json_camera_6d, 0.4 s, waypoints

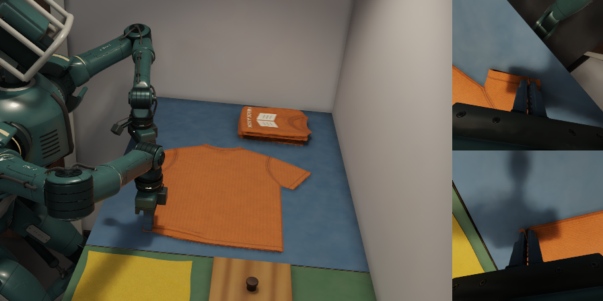R -199 191 1392, -7 86 51, 6 -51 86, 4. L -257 29 1653, -7 85 51, -48 -48 73, 4. Base. Camera 1708, 8 -85 -51
{"right": {"position": [-0.199, 0.191, 1.392], "rotation": [-0.995, -0.095, 0.018, 0.064, -0.508, 0.859], "gripper": 0.004}, "left": {"position": [-0.257, 0.029, 1.653], "rotation": [-0.874, 0.196, -0.446, -0.482, -0.481, 0.733], "gripper": 0.004}, "base": [0.000, 0.000, 0.000]}

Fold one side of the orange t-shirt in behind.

{"right": {"position": [-0.199, 0.191, 1.392], "rotation": [-0.993, -0.118, -0.006, 0.055, -0.507, 0.860], "gripper": 0.000}, "left": {"position": [-0.255, 0.024, 1.650], "rotation": [-0.886, 0.154, -0.438, -0.454, -0.487, 0.746], "gripper": 0.005}, "base": [-0.001, 0.000, 0.000]}
